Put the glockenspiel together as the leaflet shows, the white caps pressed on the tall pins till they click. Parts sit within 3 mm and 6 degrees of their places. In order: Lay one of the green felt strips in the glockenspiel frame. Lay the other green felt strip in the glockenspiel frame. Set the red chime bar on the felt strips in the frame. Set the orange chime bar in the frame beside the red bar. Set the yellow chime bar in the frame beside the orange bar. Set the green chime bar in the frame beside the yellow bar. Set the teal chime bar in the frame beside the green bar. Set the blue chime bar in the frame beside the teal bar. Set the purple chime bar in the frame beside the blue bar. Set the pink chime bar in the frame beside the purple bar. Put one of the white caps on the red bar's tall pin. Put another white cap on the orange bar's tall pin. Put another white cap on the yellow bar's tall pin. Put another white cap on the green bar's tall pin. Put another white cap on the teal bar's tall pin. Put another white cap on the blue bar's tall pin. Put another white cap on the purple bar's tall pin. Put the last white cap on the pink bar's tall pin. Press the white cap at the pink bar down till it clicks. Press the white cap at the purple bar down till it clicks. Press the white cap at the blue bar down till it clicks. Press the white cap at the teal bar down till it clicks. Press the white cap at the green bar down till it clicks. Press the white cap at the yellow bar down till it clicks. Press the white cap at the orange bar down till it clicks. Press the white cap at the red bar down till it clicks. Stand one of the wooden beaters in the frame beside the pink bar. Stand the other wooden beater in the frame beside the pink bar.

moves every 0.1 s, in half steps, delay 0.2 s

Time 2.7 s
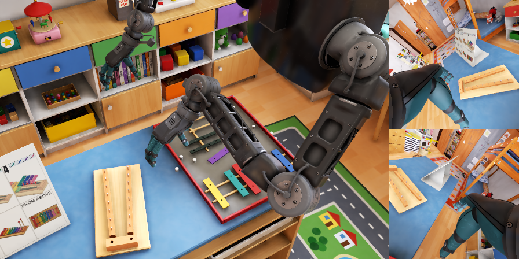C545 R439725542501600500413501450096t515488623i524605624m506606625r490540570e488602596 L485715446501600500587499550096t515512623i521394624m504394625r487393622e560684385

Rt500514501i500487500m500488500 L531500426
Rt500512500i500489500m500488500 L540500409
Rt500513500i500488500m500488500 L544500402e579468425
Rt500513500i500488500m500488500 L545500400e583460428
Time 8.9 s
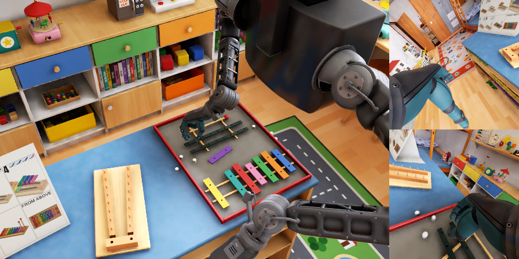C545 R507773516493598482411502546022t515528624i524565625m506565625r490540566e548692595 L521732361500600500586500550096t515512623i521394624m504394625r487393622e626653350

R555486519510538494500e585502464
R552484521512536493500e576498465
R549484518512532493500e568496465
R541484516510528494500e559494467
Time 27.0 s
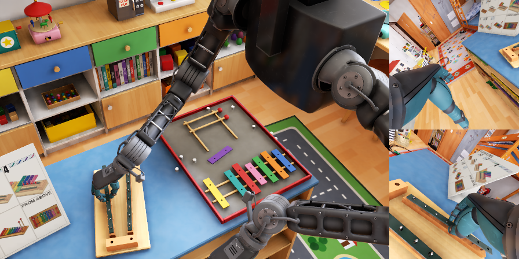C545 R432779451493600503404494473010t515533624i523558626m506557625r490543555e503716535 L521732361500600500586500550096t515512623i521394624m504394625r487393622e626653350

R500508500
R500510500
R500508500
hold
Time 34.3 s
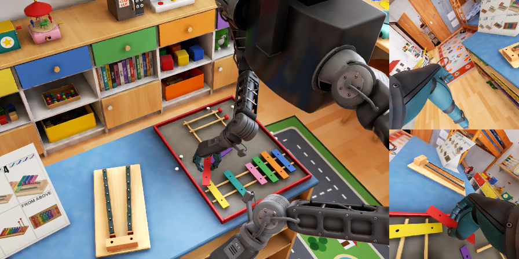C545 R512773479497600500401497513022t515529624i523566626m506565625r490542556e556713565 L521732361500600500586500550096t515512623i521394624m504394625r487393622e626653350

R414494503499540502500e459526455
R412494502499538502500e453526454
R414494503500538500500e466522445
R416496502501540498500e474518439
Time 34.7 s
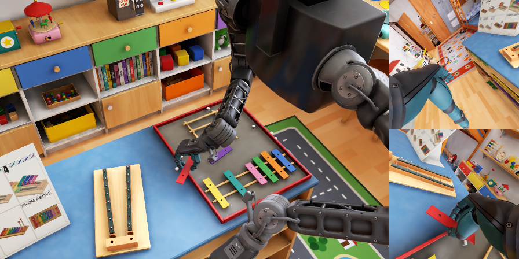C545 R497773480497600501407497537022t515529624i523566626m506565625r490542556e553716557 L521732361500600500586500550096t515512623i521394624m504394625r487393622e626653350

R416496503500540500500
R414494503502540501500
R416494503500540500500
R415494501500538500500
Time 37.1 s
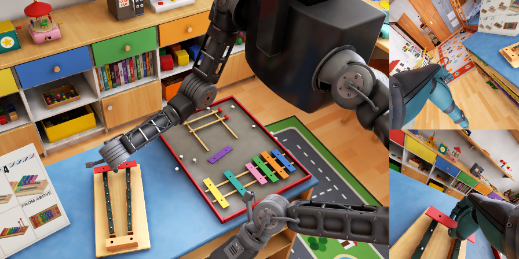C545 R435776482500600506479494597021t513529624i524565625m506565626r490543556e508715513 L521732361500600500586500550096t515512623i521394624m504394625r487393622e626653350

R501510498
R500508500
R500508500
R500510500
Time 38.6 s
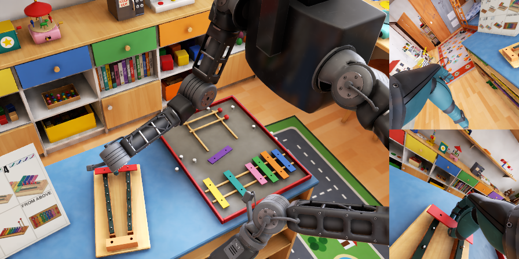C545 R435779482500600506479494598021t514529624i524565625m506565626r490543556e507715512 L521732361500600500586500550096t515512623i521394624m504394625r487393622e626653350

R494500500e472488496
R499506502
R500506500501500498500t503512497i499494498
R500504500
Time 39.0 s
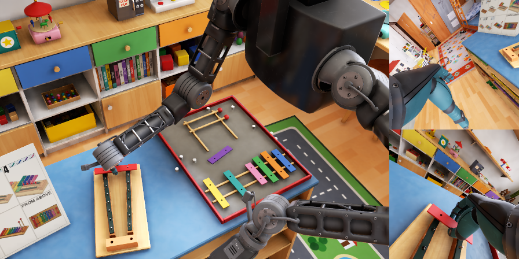C545 R435779482509599506481496598022t514529624i524565625m506565626r490543556e503713512 L521732361500600500586500550096t515512623i521394624m504394625r487393622e626653350

hold
R500502500
hold
hold
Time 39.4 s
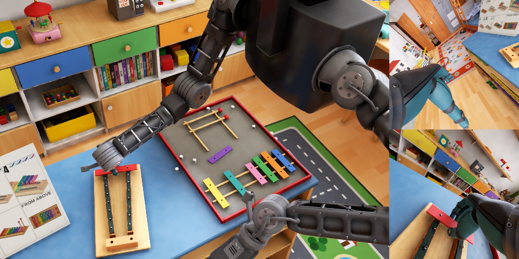C545 R435780482509599506481496598022t515529624i524565625m506565625r490543556e502713512 L521732361500600500586500550096t515512623i521394624m504394625r487393622e626653350

Rt501508498i499496499m500496498
Rt500502500i500499500m500499500
R500498500t500498500i500502500m500502500
hold
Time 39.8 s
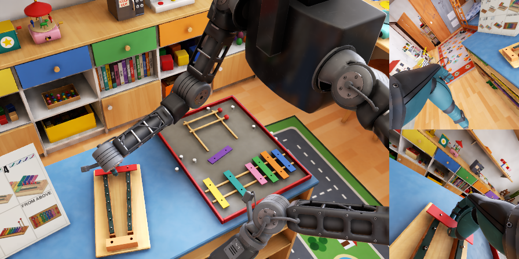C545 R435780482509599506481496598022t515528624i523565625m506565625r490543556e502712512 L521732361500600500586500550096t515512623i521394624m504394625r487393622e626653350

hold
hold
Ri500499500
R500496500
R504484501500498500500
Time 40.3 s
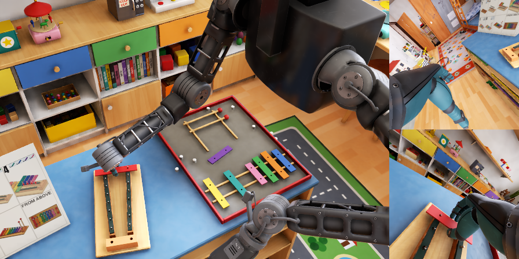C545 R435780482509599506481496598026t515526624i523567625m506567625r490543556e502713512 L521732361500600500586500550096t515512623i521394624m504394625r487393622e626653350

R514464502500494500500
R534456503499488502500m500501500r500499503
R569472505499476502500i500501500r500499505
R595492508498466499500r500499505
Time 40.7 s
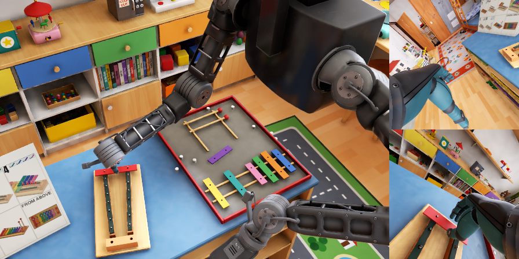C545 R437773482508599506477496597025t515527624i523566625m506567625r490543556e506715515 L521732361500600500586500550096t515512623i521394624m504394625r487393622e626653350

R609502510498460499500r500499505
R607502509498460499500r500499504e575520581
R606504507500460500500r500498504e566512583
R606504509499460502500e561504579
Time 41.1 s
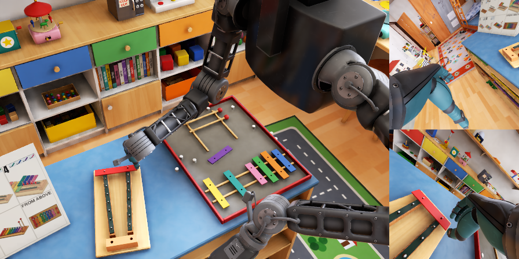C545 R455772484506600506455497589026t515527624i523567625m506568626r490542562e519720526 L521732361500600501586499550096t515512623i521394624m504394625r487393622e626653350

R606504509498460501500r500499502e559498579
R606502509498460499500e553490577
R606502509498462499500e544486573
R606502507498462499500
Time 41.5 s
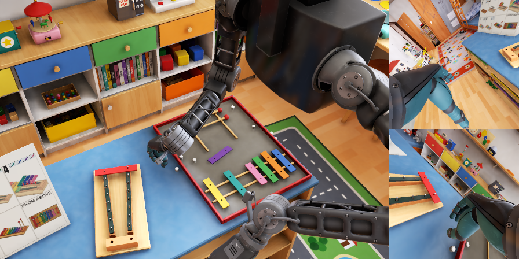C545 R477773485504600506432498573026t515527624i523567625m506568626r490540566e532722543 L521732361500600501586499550096t515512623i521394624m504394625r487393622e626653350

R606502509498460499500
R606502509498460501500
R606502509498460501500e520474562
R606504509498462499500e513476556
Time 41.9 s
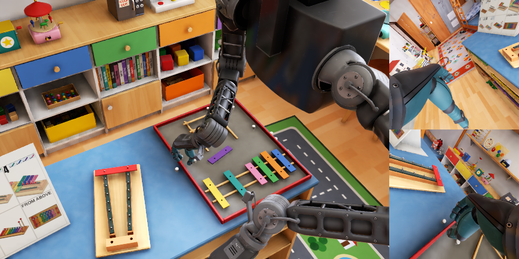C545 R502773487501600506412498548026t515527624i523567625m506568626r490540566e542717561 L521732361500600501586500550096t515512623i521394624m504394625r487393622e626653350

R604502508498462499500e511476549
R606502509498460501500e511476543
R606502507498460501500e510476538
R606504509498460499500e510480532
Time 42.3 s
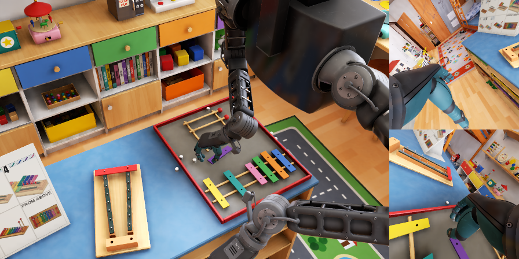C545 R524773489499600504402498521026t515527624i523567625m506568626r490540566e545712572 L521732361500600500586500550096t515512623i521394624m504394625r487393622e626653350

R606504509498460499500e509482527
R606502509498460499500e508484523
R606502509498462501500e508486517
R604502508498462501500
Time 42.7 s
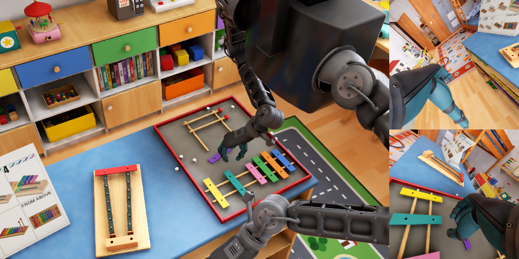C545 R545773491498600502400498493026t515527624i523567625m506568626r490540566e547708578 L521732361500600500586500550096t515512623i521394624m504394625r487393622e626653350

R606502509498460499500
R603504510498460499500
R599508509498462499500
R586516505498468499500
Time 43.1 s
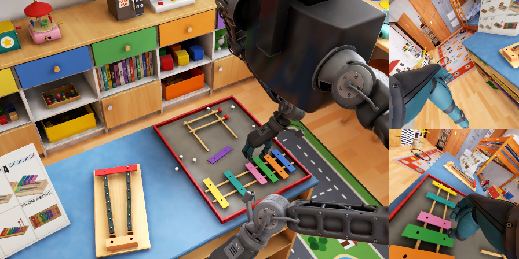C545 R567773492497600500406497465026t515527624i523567625m506568626r490540566e549706580 L521732361500600500586500550096t515512623i521394624m504394625r487393622e626653350

R559532504498478499500
R531538502500488500500e499510487
R508526502500496500500
hold
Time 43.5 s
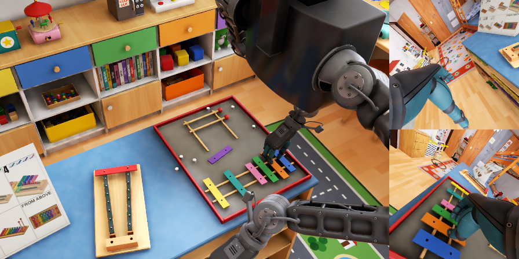C545 R580778493496600498413496450026t515527624i523567625m506568626r490540566e552706579 L521732361500600500586500550096t515512623i521394624m504394625r487393622e626653350

hold
R500500500
R501504498
R501514498
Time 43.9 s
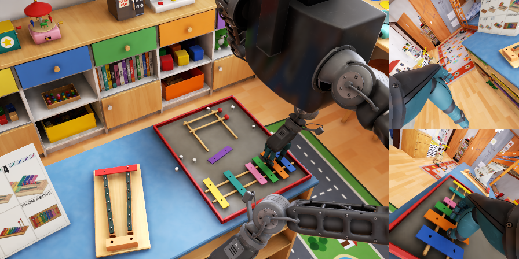C545 R580780493497600498414496450026t515527624i523567625m506568626r490540566e551707577 L521732361500600500586500550096t515512623i521394624m504394625r487393622e626653350

R501522498500502500500
R501522498
R502516501
R499508502
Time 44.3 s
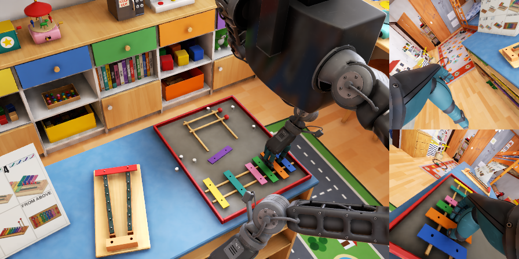C545 R581784493497600498413496450026t515527624i523567625m506568626r490540566e552708576 L521732361500600500586500550096t515512623i521394624m504394625r487393622e626653350

R499504502
Rt500499500
hold
Rt500504500i500496500m500495500
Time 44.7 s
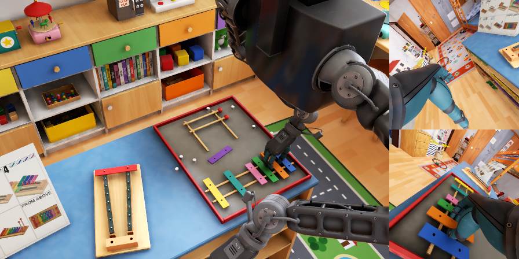C545 R581785493496600498413496450026t515527624i523567625m506567625r490540566e552708576 L521732361500600500586500550096t515512623i521394624m504394625r487393622e626653350

hold
Ri500496500m500495500
Rt500503499i500500499m500499499
Rt501508498i500498499m500498498r500500498
Rt501512497i499496499m500496498r500500497
R498492499m500495498
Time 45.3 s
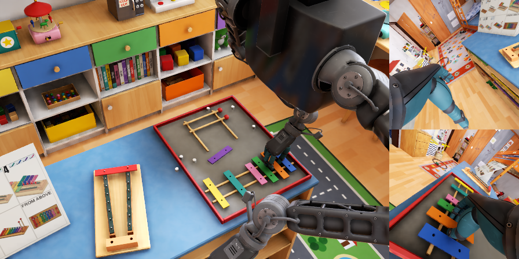C545 R581785493497600498413496450023t515528624i524566625m506565625r490540566e552708576 L521732361500600500586500550096t515512623i521394624m504394625r487393622e626653350

R494464498500498500500i499495499m500494498r500500497
R480442497501494498500i499494498r500500497
R446448493501486498500
R408468487502478499500r500500497e424492528
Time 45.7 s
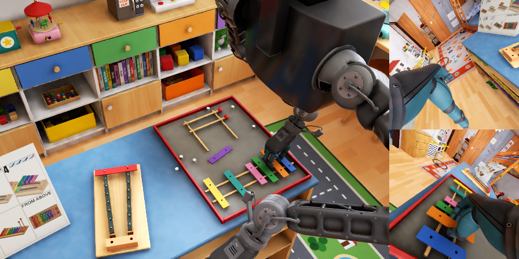C545 R579778493497600498414497449022t515529624i523565625m507565625r490540562e550707578 L521732361500600500586500550096t515512623i521394624m504394625r487393622e626653350

R386484483504474499500e406492524
R385490482503472497500i500495499r500501497e403488521
R386494485503472497500e403482519
R386496485503472497500e405478513
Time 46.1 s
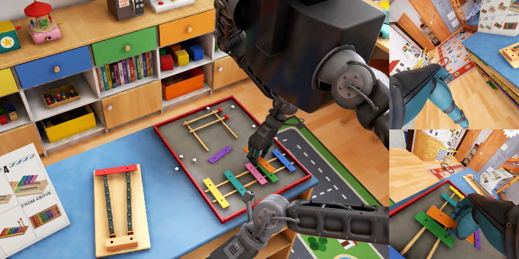C545 R558774490499600500424500435022t515528624i523565625m507565625r490540559e533704584 L521732361500600500586500550096t515512623i521394624m504394625r487393622e626653350

R384496484503474497500r500501498e408472510
R385494482503474497500e409468506
R384494484504472499500
R385494482502472499500r500501499
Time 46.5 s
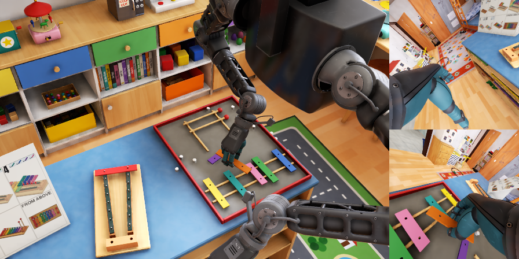C545 R538773487501600502437503423022t515529624i524565625m507565625r490542557e518701586 L521732361500600500586500550096t515512623i521394624m504394625r487393622e626653350

R386496485503472497500
R386496485503472497500
R386496485505472497500
R384494484505472497500
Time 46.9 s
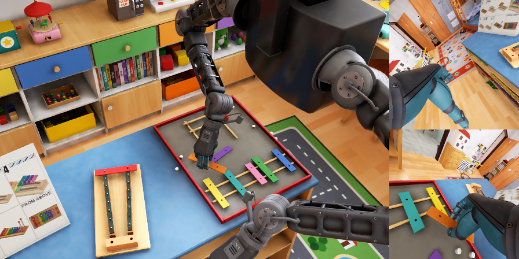C545 R515773484502600505454505411022t515529624i524565625m507565625r490543555e501693586 L521732361500600500586500550096t515512623i521394624m504394625r487393622e626653350

R386494485503472497500e431456479
R386494485503474497500
R386494485504474495500
R386494483504472495500
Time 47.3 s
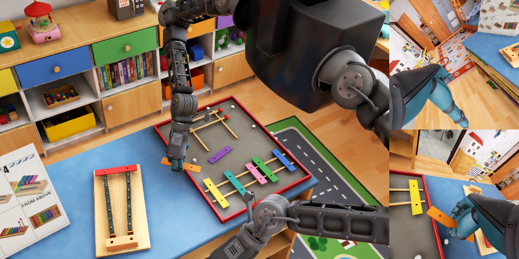C545 R491772481502600508473509404022t515529624i524565625m507565625r490543555e487684583 L521732361500600500586500550096t515512623i521394624m504394625r487393622e626653350

R386494483503472497500
R386496483505472497500
R388496483505472497500
R388494483503472497500
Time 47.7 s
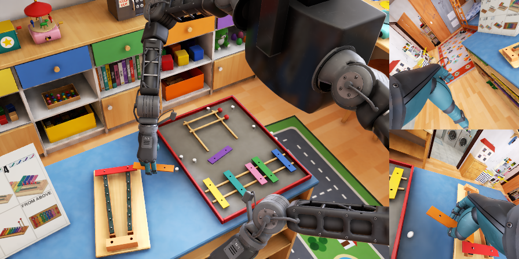C545 R467771478503599511492512401022t515529624i524565625m507565625r490543555e476677576 L521732361500600500586500550096t515512623i521394624m504394625r487393622e626653350

R390496484503472497500
R402502485503474497500
R433518487502482499500
R464530494502490501500
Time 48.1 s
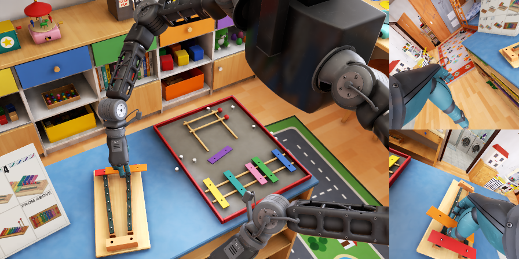C545 R442771474502599515514514402022t515529624i524565625m507565625r490543555e467677561 L521732361500600500586500550096t515512623i521394624m504394625r487393622e626653350

R487524501
hold
hold
R500500500
